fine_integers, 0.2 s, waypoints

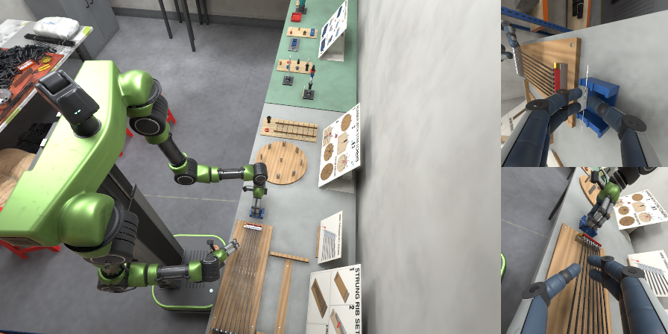R 338 -40 889, 51 70 -50, 70 -1 71, 10, tips 0 -14 145, 12 13 146, -12 13 147. L 441 148 831, -14 -71 -69, 13 68 -72, 8, tips 0 13 145, 12 -12 146, -12 -12 146. Base. Camera 474 -470 2178, -4 55 -83, 100 2 -3
33830,-3964,88945,15815,22008,15660,976,0,-1401,14514,1152,1294,14619,-1152,1278,14663,44130,14750,83125,-2670,-28123,11957,800,0,1334,14532,1151,-1176,14633,-1151,-1176,14633,0,0,0

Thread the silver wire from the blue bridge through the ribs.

33759,-4005,88962,15877,22003,15601,1015,0,-1369,14586,1151,1337,14605,-1152,1306,14648,44112,14639,83097,-2663,-28137,11960,878,0,1397,14583,1152,-1208,14645,-1151,-1208,14645,5,29,1
